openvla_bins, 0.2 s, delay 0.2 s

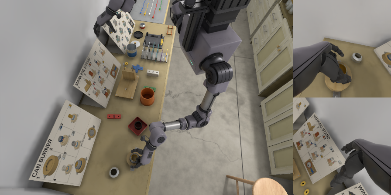R -270 -430 1097, -2 48 88, -95 26 -16, 96, tips 15 -12 123, 26 105 124, 5 106 125, -16 106 122, -40 102 103. L -80 366 980, -74 31 59, -7 -92 38, 46, tips 15 -5 125, 24 -88 126, 5 -43 74, -11 -40 66, -27 -38 59. Base. Camera 1108, 2 -48 -88

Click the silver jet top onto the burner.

128 128 128 128 128 128 255 128 128 128 128 128 128 128 128 128 128 128 128 128 128 128 107 144 120 121 152 123 122 128 128 128 128 128 128 128 128 128 128 128 128 128 128 128 128 128 128
